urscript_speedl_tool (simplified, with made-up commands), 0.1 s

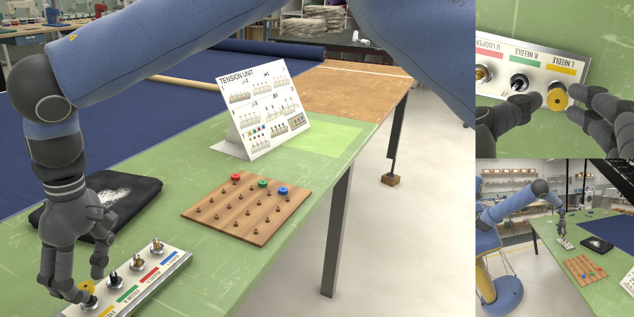R -266 485 522, 1 100 0, -37 0 -93, 30, tips 0 -27 177, 15 25 178, -15 26 178. Base. Camera 1422, 0 43 90, 100 0 0

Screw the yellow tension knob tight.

speedl(in_tool([0.001, 0.001, -0.006, 0.00, 0.01, -1.83]), a=5)
rq_move(204)
set_thumb([0.000, 0.000, 0.000])
set_index([0.000, 0.000, 0.000])
set_middle([0.000, 0.000, 0.000])
set_base([0.000, 0.000, 0.00])
